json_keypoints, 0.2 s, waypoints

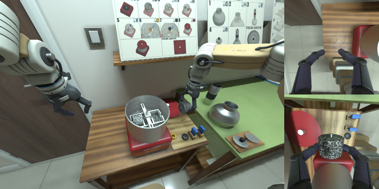R 447 -382 204, 1 -1 -100, -100 -1 -1, 61, tips 0 -41 146, 0 37 146. L 421 162 326, 24 2 -97, 3 -100 -2, 35, tips 0 26 146, 0 -26 147. Base. Head -14 38. Camera 112 -23 616, 76 -19 -62, -24 -97 0
{"right": {"points": [446.0, -380.4, 323.8, 487.6, -381.2, 204.1, 406.3, -382.0, 203.5], "thumb": [0.0, -41.1, 145.6], "index": [0.0, 36.8, 146.0]}, "left": {"points": [392.0, 159.6, 442.4, 421.3, 134.8, 325.4, 419.8, 190.2, 326.4], "thumb": [0.0, 26.1, 146.3], "index": [0.0, -26.0, 146.6]}, "base": [0.0, 0.0, 0.000], "head": [-0.245, 0.663]}

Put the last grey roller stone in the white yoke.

{"right": {"points": [445.3, -354.2, 377.0, 478.5, -354.0, 257.0, 412.0, -354.0, 257.0], "thumb": [0.0, -3.1, 134.0], "index": [0.0, -15.2, 122.0]}, "left": {"points": [392.0, 160.5, 442.3, 421.1, 134.2, 325.5, 419.7, 190.1, 326.0], "thumb": [0.0, 27.0, 146.3], "index": [0.0, -26.4, 146.7]}, "base": [0.1, 0.7, 0.000], "head": [-0.244, 0.663]}
